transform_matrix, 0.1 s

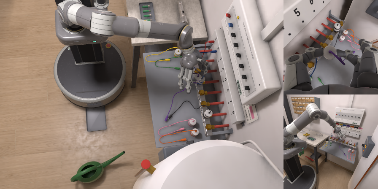R 464 632 250, 60 34 -73, 53 -85 3, 32, tips 0 -32 158, 30 95 177, 0 24 159, -30 94 176. Base. Camera 955 191 1597, -30 9 -95, 11 99 6
matrix: 0.606 0.526 0.596 0.464 0.401 -0.850 0.343 0.632 0.687 0.031 -0.726 0.250; gripper: 0.032; thumb: 0.000 -0.032 0.158; index: 0.030 0.095 0.177; middle: 0.000 0.024 0.159; ring: -0.030 0.094 0.176
base: 0.000 0.000 0.000

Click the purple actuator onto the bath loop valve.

matrix: 0.604 0.539 0.587 0.439 0.414 -0.842 0.346 0.613 0.681 0.034 -0.732 0.266; gripper: 0.018; thumb: 0.000 -0.010 0.148; index: 0.030 0.095 0.176; middle: 0.000 -0.010 0.140
